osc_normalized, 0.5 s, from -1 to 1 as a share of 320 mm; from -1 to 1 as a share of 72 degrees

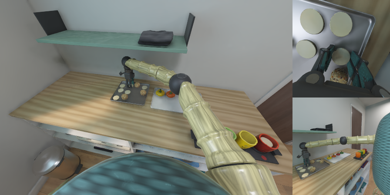R 848 308 844, 1 -1 -100, 100 -6 1, 50. Base. Head 11 45. Camera 130 15 1435, 69 13 -71, 19 -98 0

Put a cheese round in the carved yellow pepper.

[-0.025, -0.072, 0.158, 0.000, 0.000, 0.000, 0.21, 0.000, 0.000, 0.000, 0.000, 0.000]
